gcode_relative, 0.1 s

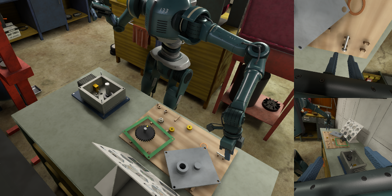R 307 -212 347, 26 93 -26, 90 -14 41, 110. L 294 686 57, -3 23 -97, -99 -15 0, 27. Base. Camera 869 782 800, -49 -54 -69, -76 65 3

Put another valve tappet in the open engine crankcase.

T2 G91 G1 X-0.1 Y0.1 Z-1.0
